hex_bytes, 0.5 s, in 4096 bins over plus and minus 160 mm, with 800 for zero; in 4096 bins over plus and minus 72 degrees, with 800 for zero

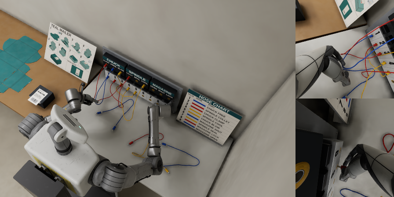R 187 1645 992, -42 45 79, 36 88 -30, 0, tips 18 38 122, 19 60 124, 7 48 67, -11 47 60. L -215 1585 978, 84 55 4, 48 -70 -52, 12, tips 16 -31 122, 18 -71 123, 7 -47 80, -11 -44 71. Base. Camera 1715, 7 84 54, 100 -8 0

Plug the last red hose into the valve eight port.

75680A7B0800800800FFF7E779E8427ED84F85C80080C7F48007FF7F38027FE802800800800E2B800800800800800800800800800800800800805801801
